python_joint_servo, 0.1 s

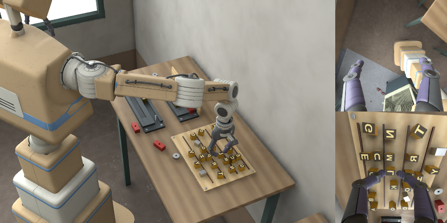R joints 89 71 -121 67 -59 12 -55, 315 -610 31, 0 0 -100, -82 57 0, 25, tips 0 -21 146, 0 20 147. L joints 137 40 -123 117 -74 29 -109, 346 298 276, 0 0 -100, 0 -100 0, 126, tips 0 75 146, 0 -74 147. Torso joints 543. Base. Camera -711 -996 1239, 63 38 -68, 52 -85 0
right.servo_j([1.553, 1.231, -2.108, 1.171, -1.037, 0.203, -0.965])
right.gripper.move(0.025)
right.move_thumb(0.000, -0.021, 0.146)
right.move_index(0.000, 0.020, 0.147)
left.servo_j([2.386, 0.703, -2.152, 2.045, -1.286, 0.512, -1.902])
left.gripper.move(0.126)
left.move_thumb(0.000, 0.075, 0.146)
left.move_index(0.000, -0.074, 0.147)
torso.move(0.543)
base.move(0.000, 0.000, 0.000)

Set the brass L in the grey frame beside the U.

right.servo_j([1.540, 1.223, -2.108, 1.158, -1.027, 0.210, -0.957])
right.gripper.move(0.028)
right.move_thumb(0.000, -0.022, 0.146)
right.move_index(0.000, 0.022, 0.147)
